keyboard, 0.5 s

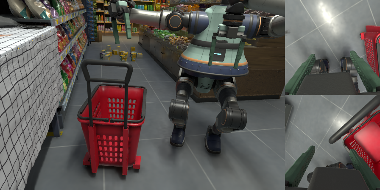R -76 123 831, 19 93 -33, -59 37 71, 80. L 312 178 708, 0 100 0, -97 0 23, 80. Camera 895, 2 41 91, 100 -5 0

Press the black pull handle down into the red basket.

R> a63 f49 s2 k2 e28 l16
